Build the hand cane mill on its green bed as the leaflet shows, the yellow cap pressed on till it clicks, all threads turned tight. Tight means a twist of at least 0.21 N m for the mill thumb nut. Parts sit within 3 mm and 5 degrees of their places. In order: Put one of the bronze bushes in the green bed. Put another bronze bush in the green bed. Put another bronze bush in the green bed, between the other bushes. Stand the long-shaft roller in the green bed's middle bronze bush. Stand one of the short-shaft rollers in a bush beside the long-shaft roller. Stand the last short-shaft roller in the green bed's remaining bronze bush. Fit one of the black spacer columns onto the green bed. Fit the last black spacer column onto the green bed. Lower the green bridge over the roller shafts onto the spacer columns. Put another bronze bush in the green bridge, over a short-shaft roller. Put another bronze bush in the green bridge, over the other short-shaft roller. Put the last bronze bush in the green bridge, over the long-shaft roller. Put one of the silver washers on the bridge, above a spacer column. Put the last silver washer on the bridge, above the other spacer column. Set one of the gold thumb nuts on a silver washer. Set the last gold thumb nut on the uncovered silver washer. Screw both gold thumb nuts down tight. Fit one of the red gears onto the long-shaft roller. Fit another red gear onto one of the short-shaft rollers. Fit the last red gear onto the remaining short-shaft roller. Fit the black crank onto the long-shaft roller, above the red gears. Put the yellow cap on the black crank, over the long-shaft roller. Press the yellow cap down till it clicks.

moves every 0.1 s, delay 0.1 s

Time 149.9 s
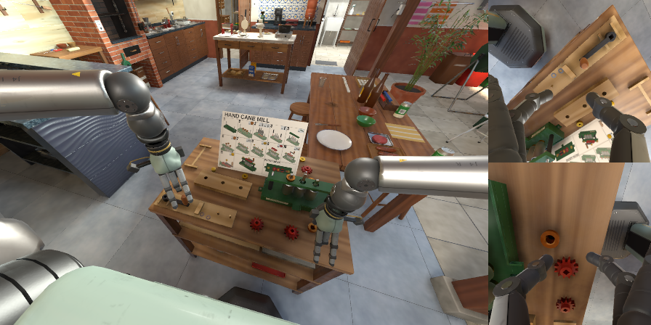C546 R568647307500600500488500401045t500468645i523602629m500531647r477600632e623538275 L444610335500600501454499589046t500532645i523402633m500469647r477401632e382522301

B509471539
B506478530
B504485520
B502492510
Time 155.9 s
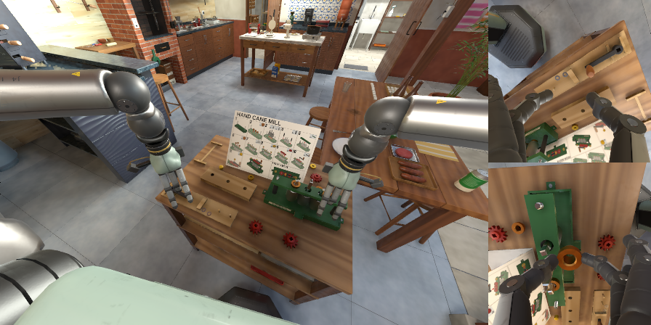C546 R577615331499600500460500408029t500476645i523578645m500522646r477585643e620520276 L444610335500600501454499589046t500532645i523402633m500469647r477401632e383522298

R505493518
R503498506
hold
hold
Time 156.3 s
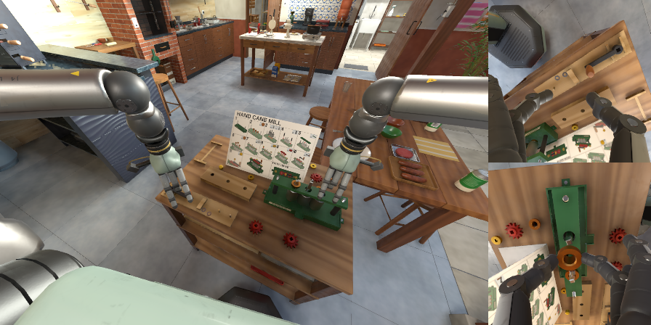C546 R578613338500600500458500409029t500476645i523578645m500522646r477585643e617518277 L444610334500600501454499589046t500532645i523402633m500469647r477401632e383522298

R500499499
R500506499
R502518499
R503527498500500501500
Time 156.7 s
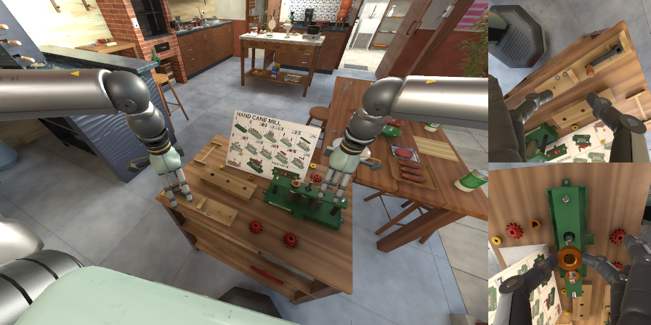C546 R579615338500600500458500409029t500476645i523578645m500522646r477585643e617520278 L444610335500600501454499589046t500532645i523402633m500469647r477401632e383522298

R502528499
R501524499
R500517498
R500513498
